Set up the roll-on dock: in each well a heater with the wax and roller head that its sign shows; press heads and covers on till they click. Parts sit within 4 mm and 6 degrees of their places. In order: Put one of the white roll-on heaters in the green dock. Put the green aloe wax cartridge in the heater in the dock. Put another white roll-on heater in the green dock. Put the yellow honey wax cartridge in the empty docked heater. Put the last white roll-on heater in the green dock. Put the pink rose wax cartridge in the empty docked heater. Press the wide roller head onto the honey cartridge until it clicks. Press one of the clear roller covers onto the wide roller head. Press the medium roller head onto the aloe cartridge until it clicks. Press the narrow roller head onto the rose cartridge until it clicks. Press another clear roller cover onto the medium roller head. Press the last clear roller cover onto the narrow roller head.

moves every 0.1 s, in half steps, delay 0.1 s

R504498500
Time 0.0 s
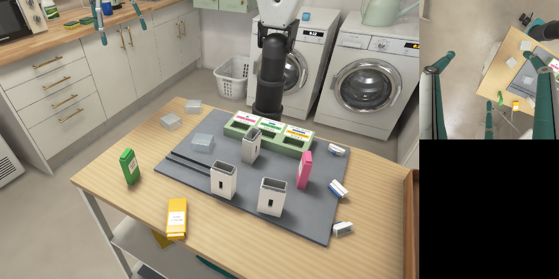C540 R420569466500600500584500445175t500404700i583548700m417548700e429510556

R513502489
R529510471
R549520445500498500500t500506500i495497500m505497500
R565530424t500512500i490494500m510494500
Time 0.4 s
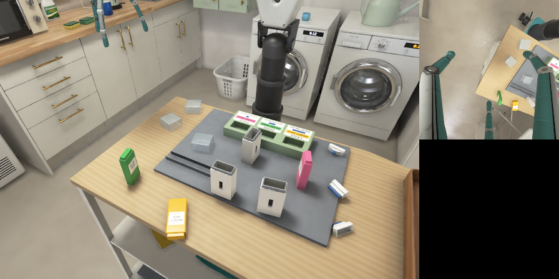C540 R423570463501600500584500445175t500404700i583548700m417548700e428509554

R582538404500496500500t500512500i490494500m510494500
R595544393t500511500i491495500m509495500e480482395
R602548384498496500500t500511500i490495500m510495500
R604550382498496500500t500511500i490495500m510495500
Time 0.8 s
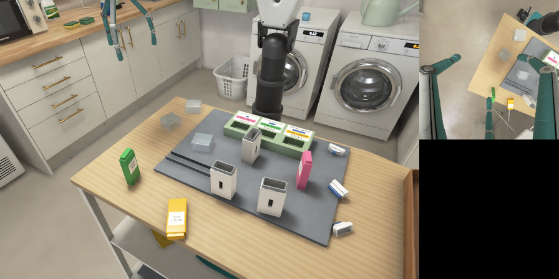C540 R437577445500600501585500447145t500422700i568540700m432540700e424506535

R605550380t500511500i491495500m509495500
R605550380498496500500t500511500i491494500m509494500
R605550380t500511500i491494500m509494500e513506358
R605550380498496500500t500511500i490494500m510494500e523506357
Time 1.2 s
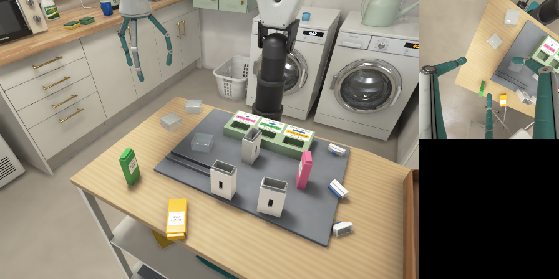C540 R454586425500600501586500448116t500436700i556532700m444532700e424506510

R603550380498496500500t500511500i490494500m510495500
R604552382t500511500i490494500m510494500
R603550380498496498500t500511500i490494500m510494500
R603550380498496500500t500512500i490494500m510494500e560528366
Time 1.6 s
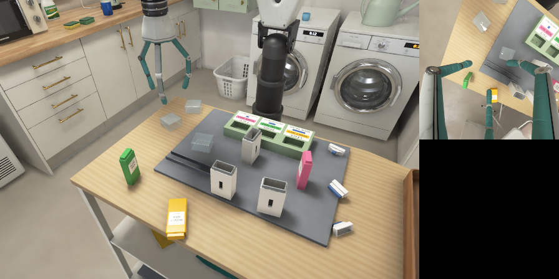C540 R471595404500600501587500450087t500451700i544525700m456525700e431509485

R605550380498496500500t500512500i490494500m510494500e570528369
R605550380498496500500t500511500i489494500m510494500
R604550384t500507499i491495499m509495499
R598546386498496500500t500526493i468482490m532482490
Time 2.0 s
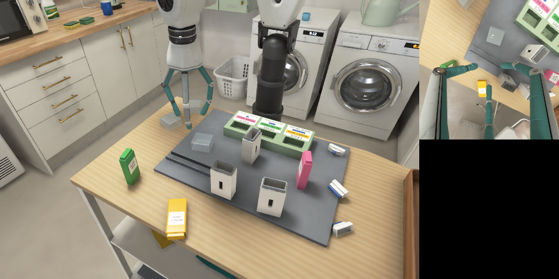C540 R488604384500600501588500452059t500465700i531518700m468518700e444514462

R589546399t500501500i499499500m502499500e588538410
R578546412e583536424
R560548434496498500500e567534444
R540552456e550536459
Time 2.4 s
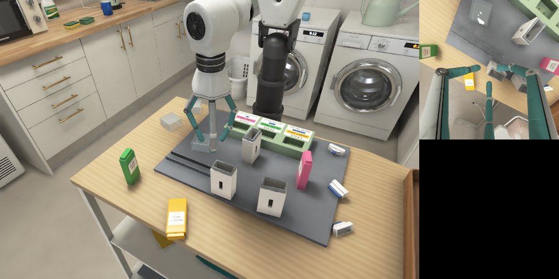C540 R501612368500600501588500453053t500466699i529516699m472516699e459520448

R522540476i501501500
R511524491
hold
hold
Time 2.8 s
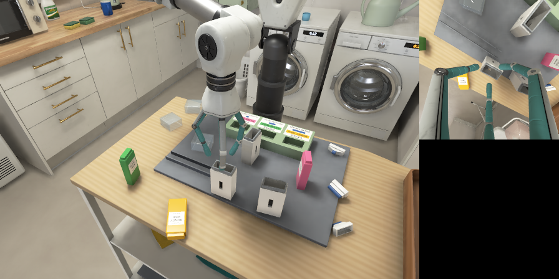C540 R504618365500600500589500454055t500466700i530517700m471517700e462523445

R502498502500500500500
hold
R502504500
R504520498
R504540498
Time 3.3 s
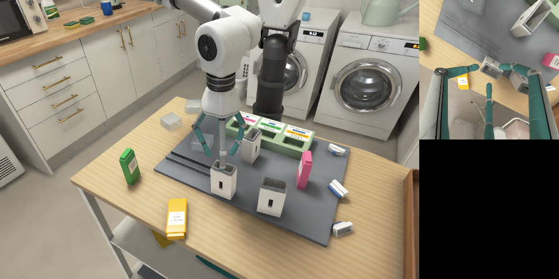C540 R504618365500600500589500454055t500466700i530517699m471517700e462523445

R504548498
R502548498
R502536498
R502526498
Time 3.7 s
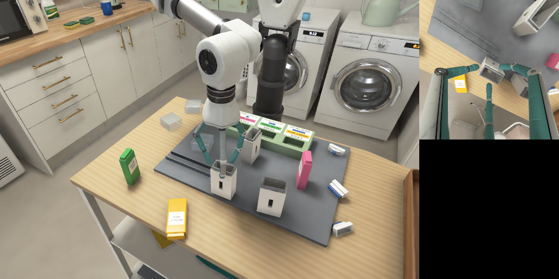C540 R504626364500600500589500454055t500466700i530517699m471517700e464529444

R504516500
hold
hold
R502498502t500503500i497498500m503498500
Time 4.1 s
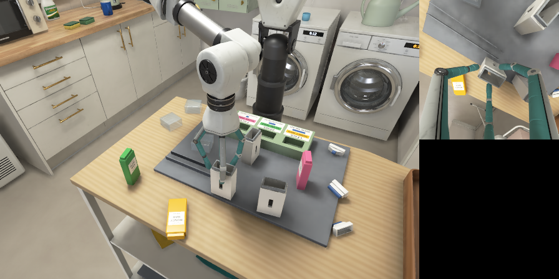C540 R504629364500600500589500454055t500466700i530517699m471517700e465530444

Rt500509500i492496500m508495500
Rt500503499i497498499m503498499
Rt500510498i487493497m513493497
Rt500500501i497498500m503499500
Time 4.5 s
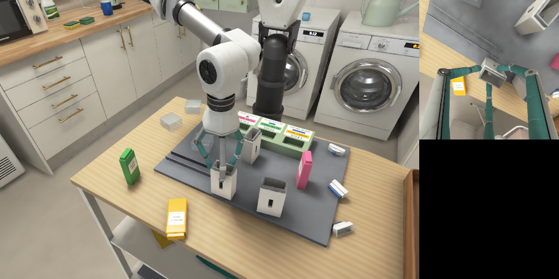C540 R504629364500600500589500454044t500471699i525514699m476514699e465530444

Rt500499501i500500501m499500501
Rt500507498i490495497m509495497
Rt500517495i479488493m520488493
Rt500521493i473485490m527485490
hold
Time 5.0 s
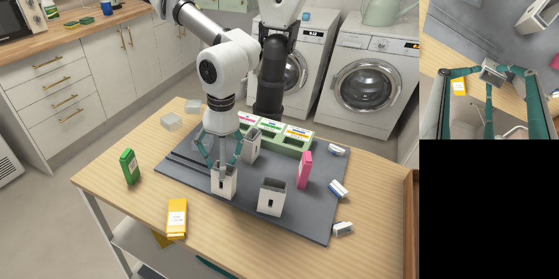C540 R504629364500600500589500454036t500476698i522511699m479511698e465530444

Rt500516495i473487490m527488490
Rt500514496
hold
Rm527489490
hold
Ri472489490m528490490
hold
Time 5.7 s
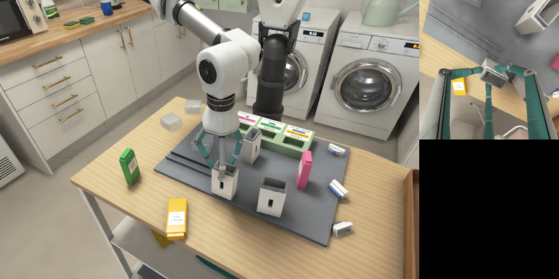C540 R504629364500600500589500454034t500478697i522511699m479511698e465530444

R506496501
hold
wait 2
R504492502i471489490m529490490
R504470504
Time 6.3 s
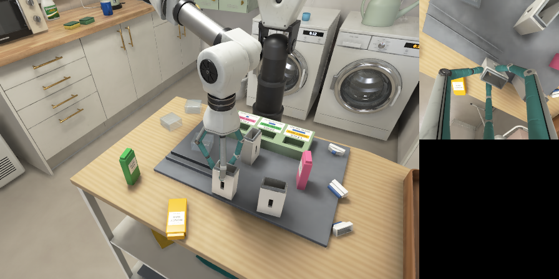C540 R504629364500600500589500454034t500478697i522511699m479511698e465530444

R509440505i470490489e490464503
R513406513e483444508
R520382524t500512497m530491489e477428512
R534366545
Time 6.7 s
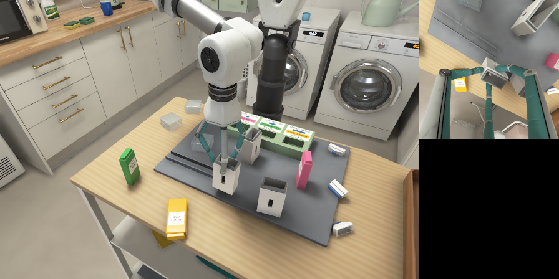C540 R505621365500600500589500454034t500479697i522512699m479511699e463525445

R548364564502502500500
R565384590i471490489
R581412613502504500500e472446527
R590448630e476460524
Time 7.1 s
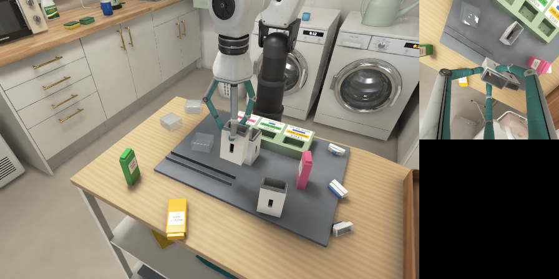C540 R512600374500600499588500453034t500479697i522512699m479512698e458513448

R597476638t500511497i469490489e484474518
R599492639502502500500e489486511
R599506639502504498500e502498500
R592530628t500510497i470491489m530491489e509516491
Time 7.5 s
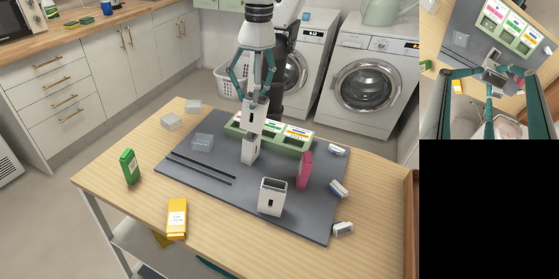C540 R529594399500600499588500452034t500479697i522513699m479512698e455507452

R581554613e515532485
R558580579e513550485
R536594547e511560487
R516592521t500509498i469491489m530492489
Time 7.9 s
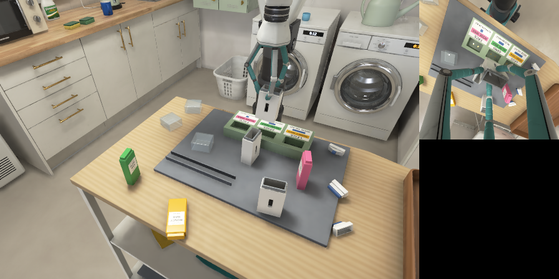C540 R541603416500600500587500451034t500479697i522513699m479512698e458513449

R509576509502500500500
R504548504
Rt500508498
hold
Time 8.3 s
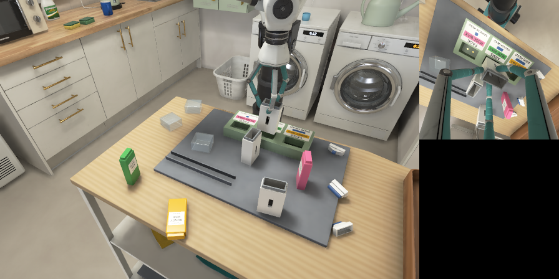C540 R542616418500600501587500450034t500479697i522513699m479512698e459520448

R502500502i469492489
hold
Rm531493489
R502500502498500498500t500507498
R498504502498500496500
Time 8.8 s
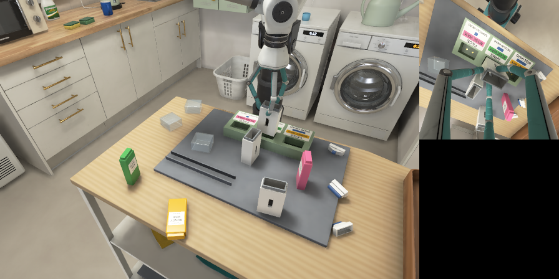C540 R542616418500600501587500450034t500479697i522513699m479512698e458520448

R496506504498502496500
R496508504498502496500t500507499
R498508504
R500508502498500498500t500506499m531493489
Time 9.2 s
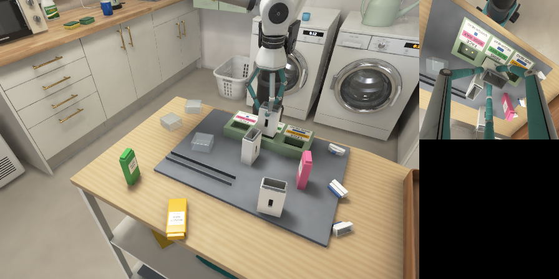C540 R541618419503600499586497450034t500479698i522513699m479512698e456522450

R502508502
R502508502i469493489
R504508502
R504510502i468493489m531494489
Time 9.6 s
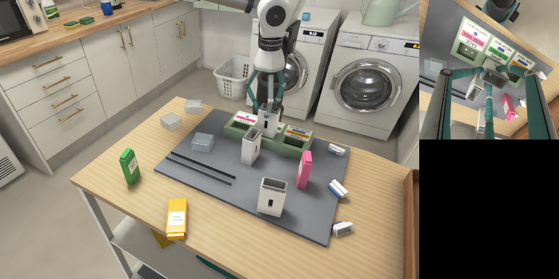C540 R541619419503600499586497450034t500479698i522513699m479512698e456523450

R504510502
hold
hold
hold
